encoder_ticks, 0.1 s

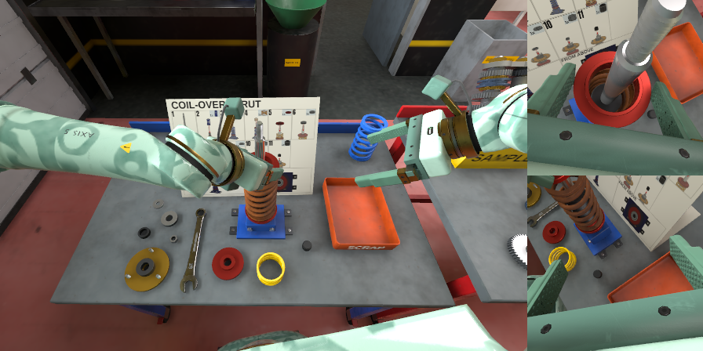R joints 89 92 -90 134 109 -46 -8, 403 -266 307, 41 57 -71, 82 -58 1, 110. L joints 98 21 -104 121 57 -68 92, 452 -58 278, 51 -50 -70, -70 -71 -1, 81. Torso joints 316. Base. Head -10 53. Camera 148 -13 643, 59 -10 -80, -17 -98 0
3060,3099,1020,3573,3292,1525,1957,110,3161,2286,865,3426,2695,1270,3098,81,316,0,0,2048,1934,2650

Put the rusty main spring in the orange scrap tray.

3042,2992,1007,3607,3086,1549,2176,110,3252,2291,890,3444,2800,1271,3087,71,316,0,0,2048,1935,2651
